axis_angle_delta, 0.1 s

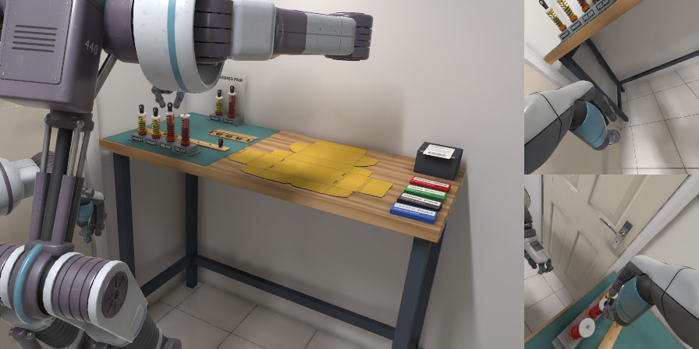R 591 60 1005, 1 0 -100, -5 100 -1, 10, tips 22 36 153, 23 80 155, 9 54 93. L 273 169 688, 0 0 -100, -100 0 0, 20, tips 22 -38 153, 30 -78 154, 6 -78 154. Base. Camera -753 -479 1333, 92 16 -36, 19 -98 6

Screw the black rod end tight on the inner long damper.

right position: 0.0 0.1 0.0; rotation: 0.00 0.02 1.00 21.0; thumb: 0.0 0.0 0.0; index: -0.1 0.0 0.0; middle: 0.0 0.0 0.0
left position: 0.1 0.0 0.1; gripper: 2.0; thumb: 0.0 0.0 0.0; index: 0.0 -0.1 0.0; middle: 0.0 0.0 0.0
base: 0.0 0.0 0.0
